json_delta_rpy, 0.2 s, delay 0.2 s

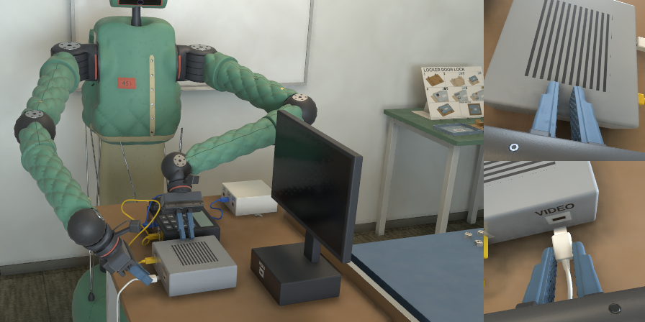R 1060 -75 40, -7 67 -74, 99 11 0, 19. L 917 54 80, 70 4 -71, 9 -100 3, 14. Base. Camera 2467 -237 828, -91 26 -32, 25 97 5

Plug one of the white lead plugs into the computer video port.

{"right": {"position": {"x": 0.7, "y": -0.1, "z": 5.3}, "grip": 0.00}}
